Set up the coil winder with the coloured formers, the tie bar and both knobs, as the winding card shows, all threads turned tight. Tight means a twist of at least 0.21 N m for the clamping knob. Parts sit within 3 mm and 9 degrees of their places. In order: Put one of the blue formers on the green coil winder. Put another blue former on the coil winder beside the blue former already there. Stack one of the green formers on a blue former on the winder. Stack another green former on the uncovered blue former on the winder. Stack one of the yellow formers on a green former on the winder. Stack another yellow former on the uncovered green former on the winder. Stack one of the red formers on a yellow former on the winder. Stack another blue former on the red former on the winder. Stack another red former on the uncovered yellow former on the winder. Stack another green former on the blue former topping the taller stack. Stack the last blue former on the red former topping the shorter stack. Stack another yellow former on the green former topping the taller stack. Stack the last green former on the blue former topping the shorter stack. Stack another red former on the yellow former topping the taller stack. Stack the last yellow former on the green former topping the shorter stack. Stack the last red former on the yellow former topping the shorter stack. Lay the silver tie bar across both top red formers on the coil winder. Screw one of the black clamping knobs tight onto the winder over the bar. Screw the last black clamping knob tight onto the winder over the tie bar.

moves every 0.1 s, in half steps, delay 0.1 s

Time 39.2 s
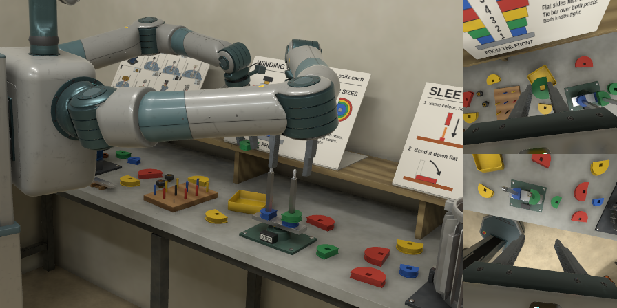C517 R539617606496600494582500443080e536561529 L519627690519596522574501432040e441558735

R477482434509496494500 L544466349499492497500e584480376
R482486449508496495500 L542468356498492499500e575480375
R485490463 L538474366498492499500
R490492478 L531484385
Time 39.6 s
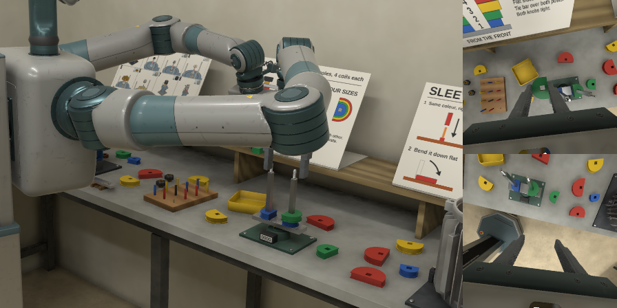C517 R536615595500600499584500445080e530564514 L527622667518596523577500436040e454554716

R492494490501500498500 L526494405498494499500
L517504431
L511510452
R497498501 L505508473501498498500
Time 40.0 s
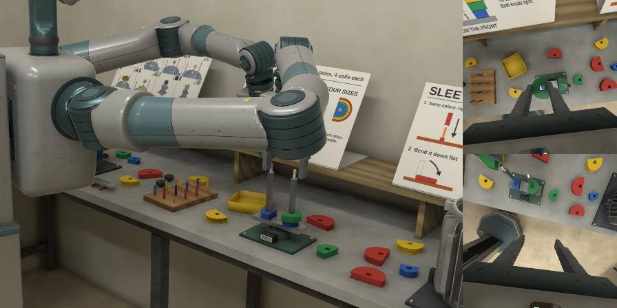C517 R536614593500600500584500445080e528564511 L531622653518596523579500438040e461554702

hold
hold
hold
hold
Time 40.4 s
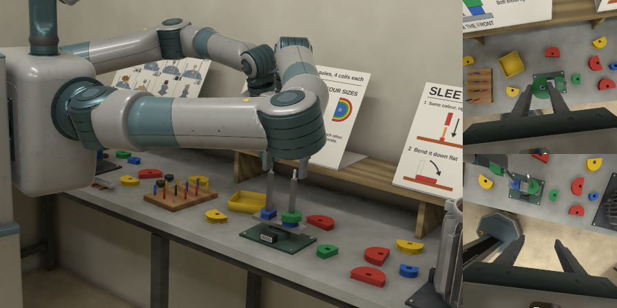C517 R536614593500600500584500445080e528564511 L532623650518596523579500439040e463554698

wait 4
L496498502
hold
hold
L496506500
L496514500
L496526500
L497532501
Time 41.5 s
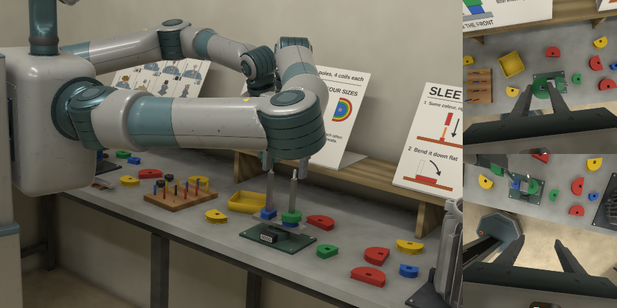C517 R536614593500600500584500445080e528564511 L532624650518596523579500439040e463555699

L497538501
L497542501
L496546500
L497552501
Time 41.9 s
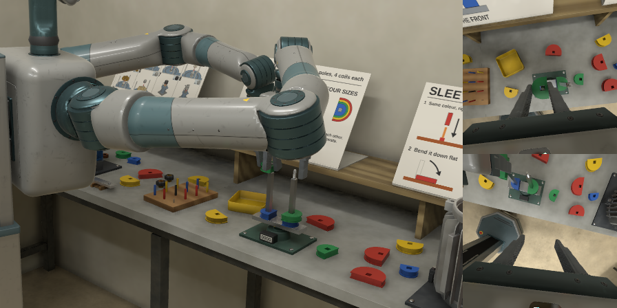C517 R536614593500600500584500445080e528564511 L532630650518596523579500439040e464558699

L496566502e509540496
L496580502e510548495
L496590502e508548495
L496594502
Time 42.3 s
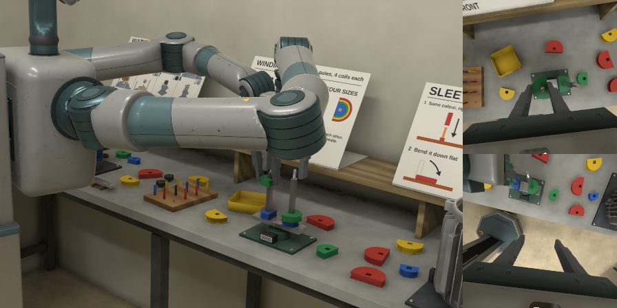C517 R536614593500600500584500445080e528564511 L532640650518596523579500439041e465564699

L496588502
L496578502
L496558502
L496540502
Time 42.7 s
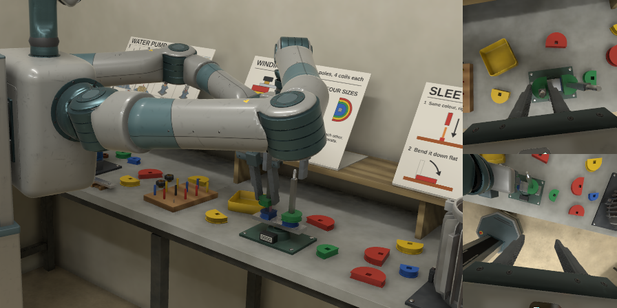C517 R536614593500600500584500445080e528565511 L532654650518596523579499439041e466572699

hold
hold
L496502502
hold
